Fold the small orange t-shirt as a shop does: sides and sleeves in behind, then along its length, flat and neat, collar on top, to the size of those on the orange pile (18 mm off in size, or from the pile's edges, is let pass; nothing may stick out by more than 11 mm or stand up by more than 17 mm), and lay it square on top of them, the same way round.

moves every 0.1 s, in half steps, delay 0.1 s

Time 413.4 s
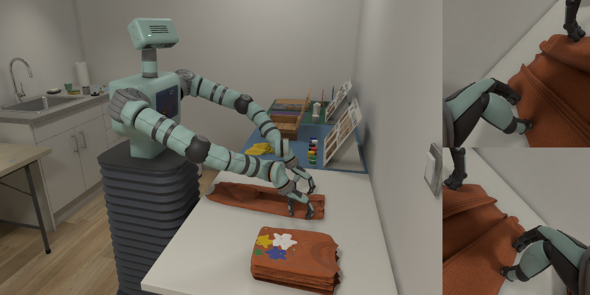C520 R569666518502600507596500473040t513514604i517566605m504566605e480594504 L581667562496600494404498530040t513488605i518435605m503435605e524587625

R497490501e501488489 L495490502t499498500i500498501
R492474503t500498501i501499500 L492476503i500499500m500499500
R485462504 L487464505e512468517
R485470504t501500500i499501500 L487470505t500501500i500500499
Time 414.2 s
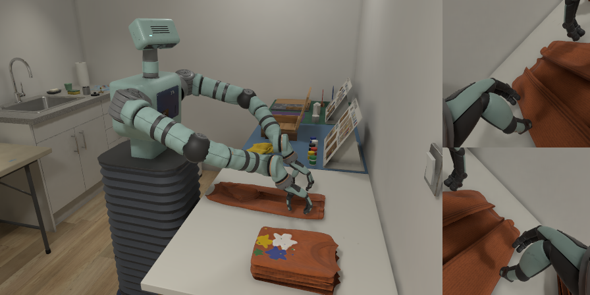C520 R567661519501600507596501473041t513512604i518566605m504566605e478590498 L579661562496600495405497530040t512487605i518434605m503434606e527581629

L497496501
R485488508501502498500t500505500i500495500m500496500 L484486506498500499500i500501500
R462474520504502497500 L460474514496500500500
R446466526505504498500t500505500m500496500 L444466520494500499500
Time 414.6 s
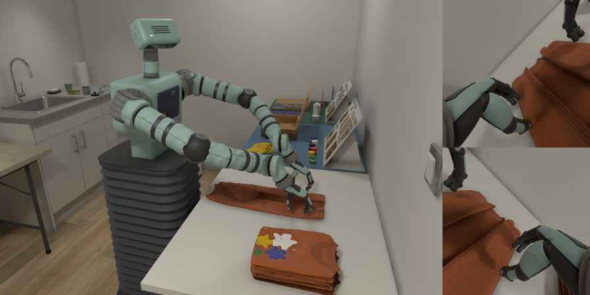C520 R566661519502600507596500473038t513514605i518565605m504565605e478590496 L578661563496600494405497530040t512487605i518434605m503435606e527580631

R440464529505504498500t500505500i500496500m500496500 L438462524494500499500
R437466530505504498500i500496500m500496500 L435464525495500502500
R436468532507506499500t499504500i500496500m500496500e478488467 L434466524495500502500
R434470533507506499500t499505500i500496500m500496500 L430472522493500501500
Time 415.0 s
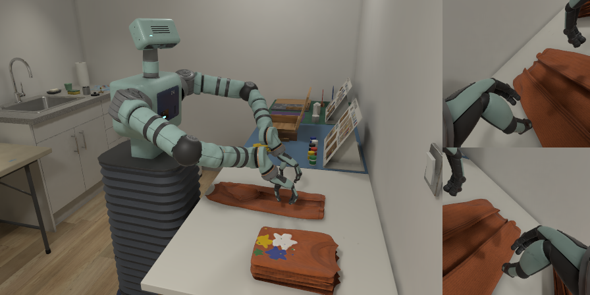C520 R556654525504599510596499470028t513519605i518560605m504560605e471588486 L567654567496599490405499530040t512487605i518435605m503435606e530574643

R430476536505504498500t500505500i500496500m500496500 L426476525492500503500e499486544
R427484539505504498500t500505500i500496500m500496500 L424482526494500504500e498492537
R424490540506506501500t500505500i500496500m500496500 L421490527495500502500e495502533
R423496541506506501500t500505500i500496500m500496500 L421496527495500502500e495510531
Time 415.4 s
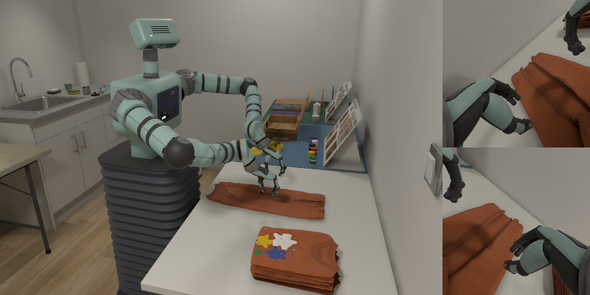C520 R539649533507599515594499466017t513525605i518554605m504555605e466587480 L550648572495599484405500530040t512487605i518435605m503435606e529572653

R423500541505504498500t500505500i500496500m500496500 L420498524495500502500e494514526
R426500540505504498500i500496500m500496500 L420502524495500502500e493520523
R426498540504504500500t500503499i500499500m500499500 L423500523496500503500e493520519
R426500540504504500500t501512496i500493498m500497499 L424500522496500503500e493522514
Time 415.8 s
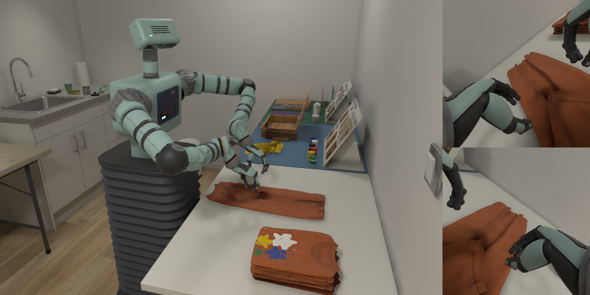C520 R523648542509598519593499462006t513531605i518549605m504550605e461592478 L532648577495598480404501530040t512487605i518435605m503435606e528575659

R430500540505504498500t500502499i500499500m500499500 L425502523496500503500e492526512
R433500539505504498500t501507497i500495498m500497499 L428502522496498503500e493528510
R434502537504504500500t501512495i499492496m500496498 L432502519495498502500e492530507
R437502535503504499500 L434502518
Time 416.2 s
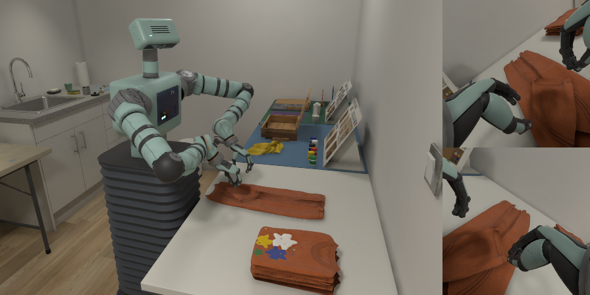C520 R507649551511597523591499459000t513536603i518546605m504548605e458599480 L516649582493597477404500529040t512487605i518435605m503435606e526581662

R439502536503502499500t501503499i500497499m500501500 L437502517496500503500e481550513
R454502527503502499500t501496502i500501501m500503502 L452502513e478550518
R479500512t501496501 L477500507
Rm500501501 L493498501
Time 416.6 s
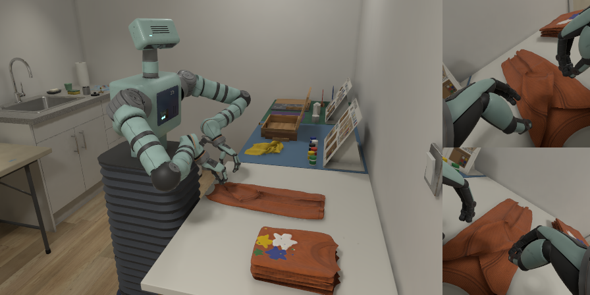C520 R495649558512596525590499457000t513538602i517546604m504547604e455608484 L503649585492596474404500528040t512487605i518435605m503435606e522591665

Rt500495501m500499500
Ri501500500m500499500
hold
R496500503 L497498501
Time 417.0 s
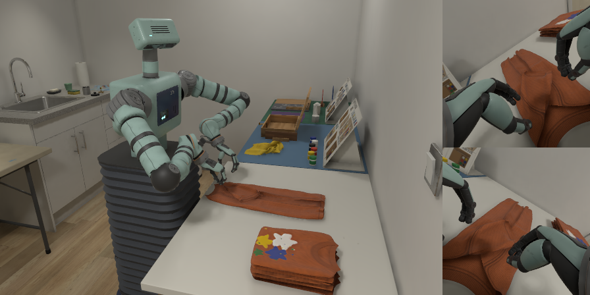C520 R494650558512596525590500457001t513533604i517547605m504547605e454608484 L503649585492596474404500528040t512487605i518435605m503435606e522591665

R494508504 L496508503498500499500
R493518506 L494520504
R494526508 L494526504e486526511
R495528506 L496528503e479532517
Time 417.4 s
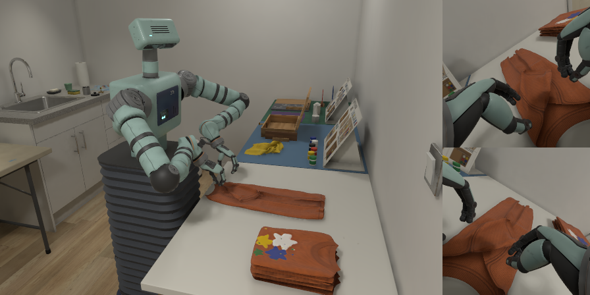C520 R494652558512596525590500457003t513532604i518547605m504547605e454610484 L502652586492596473404500528040t512487605i518435605m503435606e521593666

R494530504502500501500 L496530503497500501500e482528514
R494530504 L496532503e488518507
R497530501 L497532501e491514500
R499528502 L498528499e495512497
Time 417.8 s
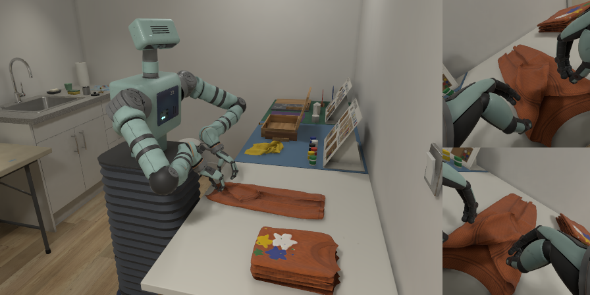C520 R493659560512596525590500457003t513532604i518547605m504547605e453612486 L502659586492596472404500529040t512487605i518435605m503435606e517599668

R497526501 L497526501e495512497
R498522499 L497522501e495510497
R498512499 L497512501e496506498
Le500502500
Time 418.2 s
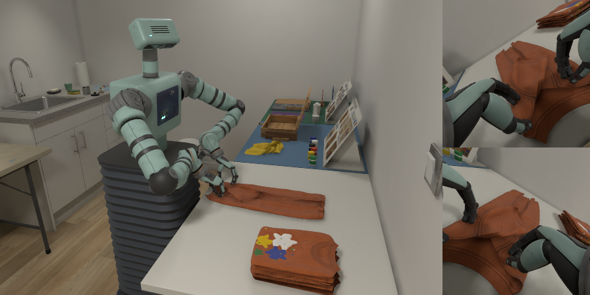C520 R493665560512596525590500457003t513532604i518547605m504547605e452613486 L502665586492596472404500529040t512487605i518435605m503435606e516602668

Rt501504499i499498499m500499500 Lm500499500
Rt501508497i499495498m500498499
Rt501510497i499494498m500497499
hold
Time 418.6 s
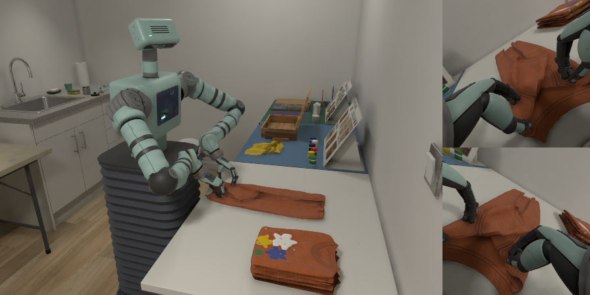C520 R493666560512596525590500457000t513535603i517545604m504546604e452613486 L502666586492596472404501529040t512487605i518435605m504434605e516602668

Rt501507497i500495498
Rt501506498i500495498 Lm499500501
Rt501503499i500497499
R499500502t501501500m500500501 L500502500
R499502502t501501500i500498500
Rt501500500i500499500m500501501
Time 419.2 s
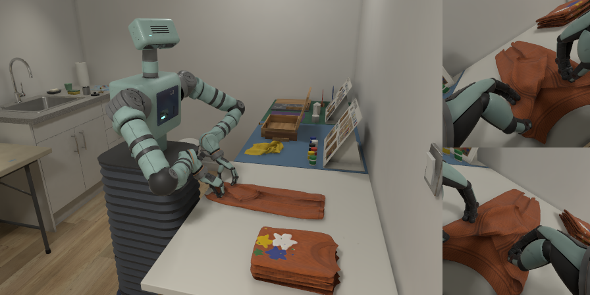C520 R493666560512596525590500457000t513536603i518545605m504543603e452613487 L502666586492596472404501529040t512487605i518435605m503435605e516602668

R498500499t500499500 L497502501
R497500496 Lm500499502
R495500496t500499500i500501500
R494500493t500499501m500502502 Lm499498502
R495502491t500498501
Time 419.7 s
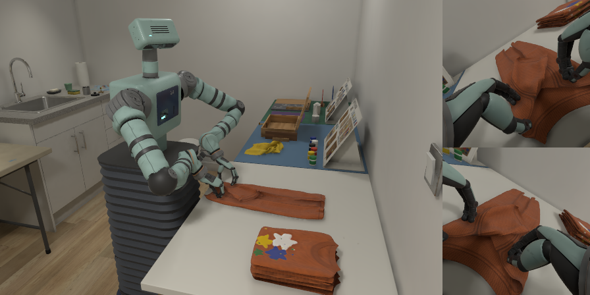C520 R493666559512596525590500457000t513535603i518545605m504543603e452613486 L502666586493596472404501529040t512487605i518435605m504435605e516602668

R493502490 Lm499498501
R493500490
R493500490
R493502490e500490491 Lm499498501
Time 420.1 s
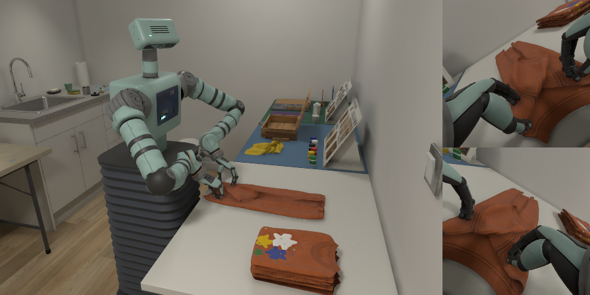C520 R492666557512596525590500457000t513534604i518546605m504542604e450612484 L502666586493596472404501529040t512487605i518435605m503435605e516602668

R493502488
R493500488 Lm499497501
R494502489
R493502490
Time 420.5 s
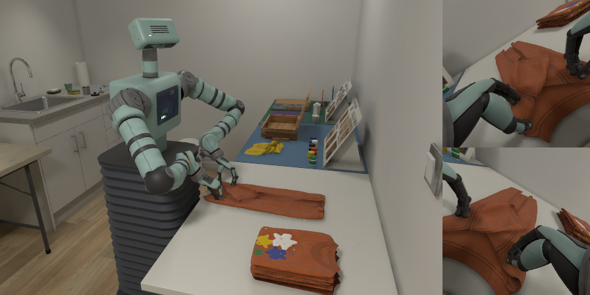C520 R491666555512596525590500457000t513534604i518546605m504542604e450610482 L502666586492596472404501529040t512487605i518435605m503435605e516602668

R493500490
R493502490 Lm500497501
R495502491
R495500491
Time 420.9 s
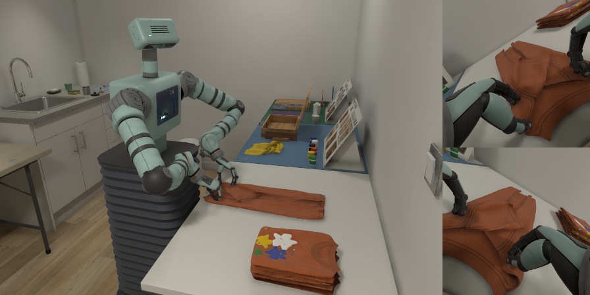C520 R490666553512596525590500457000t513534604i518546605m504542604e449610481 L502666586492596472404501529040t512487605i518435605m503434605e516602668

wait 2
R498502499
hold
R498496499 L499498502m499497502
R498488499 L500490500
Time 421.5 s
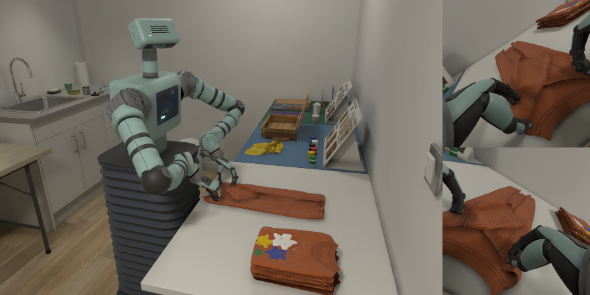C520 R490666552512596525590500457000t513533604i518546605m504542604e448609480 L502666586492596472404501529040t512487605i518435605m504434605e516602668

R498480499 L500480500
R498472499e507490494 L498470499m499499500
R502464501t500498500i500502500m500503500e511486494 L500464500m500501499
R507458499i500502501e511484494 L507460499m501502499
